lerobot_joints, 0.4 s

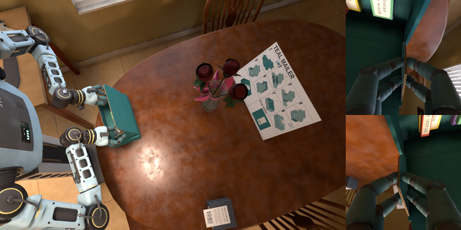R joints 29 35 -88 130 -14 -101 8, 349 -87 922, 69 -11 -71, 21 98 6, 0, tips 19 -11 131, 19 4 129, -19 12 131, -19 -4 129. L joints 21 45 -80 135 -17 -94 4, 350 131 921, 69 10 -71, -20 98 -6, 0, tips 18 10 130, 19 -6 129, -19 -8 130, -19 7 129. Torso joints 796. Base. Camera 505 -310 1825, 11 24 -96, 93 -37 1
{"right_j1.pos": 29.0, "right_j2.pos": 34.8, "right_j3.pos": -87.9, "right_j4.pos": 130.4, "right_j5.pos": -14.4, "right_j6.pos": -101.1, "right_j7.pos": 8.1, "right_grip.pos": 0, "right_thumb_x.pos": 18.7, "right_thumb_y.pos": -10.6, "right_thumb_z.pos": 130.6, "right_index_x.pos": 18.6, "right_index_y.pos": 4.4, "right_index_z.pos": 129.2, "right_middle_x.pos": -18.6, "right_middle_y.pos": 11.9, "right_middle_z.pos": 131.2, "right_ring_x.pos": -18.6, "right_ring_y.pos": -3.6, "right_ring_z.pos": 129.2, "left_j1.pos": 20.6, "left_j2.pos": 44.9, "left_j3.pos": -80.0, "left_j4.pos": 135.4, "left_j5.pos": -17.1, "left_j6.pos": -93.8, "left_j7.pos": 3.7, "left_grip.pos": 0, "left_thumb_x.pos": 18.4, "left_thumb_y.pos": 9.9, "left_thumb_z.pos": 129.9, "left_index_x.pos": 18.6, "left_index_y.pos": -6.0, "left_index_z.pos": 128.7, "left_middle_x.pos": -18.6, "left_middle_y.pos": -8.4, "left_middle_z.pos": 129.5, "left_ring_x.pos": -18.6, "left_ring_y.pos": 7.4, "left_ring_z.pos": 129.4, "t1.pos": 796.2, "forward.pos": 0.0, "left.pos": 0.0, "turn_left.pos": 0.0}

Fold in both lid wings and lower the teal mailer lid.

{"right_j1.pos": 26.1, "right_j2.pos": 35.1, "right_j3.pos": -104.5, "right_j4.pos": 121.1, "right_j5.pos": -43.2, "right_j6.pos": -97.8, "right_j7.pos": 17.7, "right_grip.pos": 0, "right_thumb_x.pos": 18.8, "right_thumb_y.pos": -4.1, "right_thumb_z.pos": 128.4, "right_index_x.pos": 18.6, "right_index_y.pos": -4.3, "right_index_z.pos": 125.2, "right_middle_x.pos": -18.6, "right_middle_y.pos": -1.3, "right_middle_z.pos": 125.4, "right_ring_x.pos": -18.6, "right_ring_y.pos": 4.2, "right_ring_z.pos": 125.4, "left_j1.pos": 14.8, "left_j2.pos": 46.3, "left_j3.pos": -93.7, "left_j4.pos": 124.9, "left_j5.pos": -50.8, "left_j6.pos": -87.0, "left_j7.pos": 15.3, "left_grip.pos": 0, "left_thumb_x.pos": 18.4, "left_thumb_y.pos": 4.9, "left_thumb_z.pos": 127.8, "left_index_x.pos": 18.6, "left_index_y.pos": 0.0, "left_index_z.pos": 125.7, "left_middle_x.pos": -18.6, "left_middle_y.pos": -0.4, "left_middle_z.pos": 125.5, "left_ring_x.pos": -18.6, "left_ring_y.pos": -0.6, "left_ring_z.pos": 125.4, "t1.pos": 796.7, "forward.pos": 0.0, "left.pos": 0.0, "turn_left.pos": 0.0}
